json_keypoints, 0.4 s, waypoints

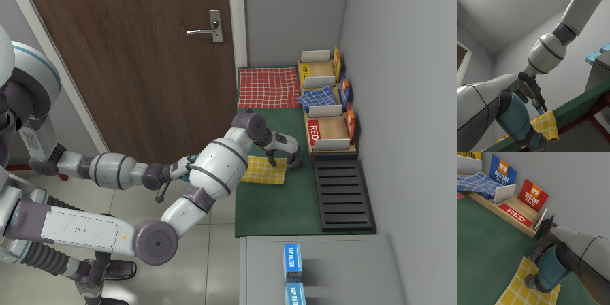R 857 180 21, -2 0 -100, 100 3 -2, 37, tips 22 27 154, 29 84 154, 6 85 154. L 611 156 -2, 98 -5 -21, -21 2 -98, 93, tips 21 -1 153, 30 -114 155, 6 -114 154. Base. Camera 781 -649 1125, -8 62 -78, 100 3 -8
{"right": {"points": [858.7, 180.0, 140.8, 828.3, 179.5, 21.3, 884.8, 181.4, 20.3], "thumb": [21.6, 27.4, 153.5], "index": [29.3, 83.6, 154.2], "middle": [6.1, 85.1, 154.1]}, "left": {"points": [494.2, 161.7, 23.6, 599.3, 157.2, -57.1, 623.4, 155.4, 52.9], "thumb": [21.3, -1.2, 153.2], "index": [30.1, -114.2, 154.6], "middle": [5.5, -114.3, 154.4]}, "base": [0.0, 0.0, 0.000]}

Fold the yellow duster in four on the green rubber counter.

{"right": {"points": [871.3, 179.5, 136.8, 840.8, 178.6, 17.4, 896.8, 180.4, 16.3], "thumb": [21.5, 29.5, 152.5], "index": [29.4, 86.4, 154.8], "middle": [6.1, 87.1, 154.1]}, "left": {"points": [495.7, 162.9, 23.3, 600.8, 157.5, -57.1, 624.7, 155.5, 52.5], "thumb": [21.3, -2.9, 153.6], "index": [30.3, -114.0, 155.0], "middle": [5.5, -113.8, 154.3]}, "base": [-0.4, 0.0, 0.000]}
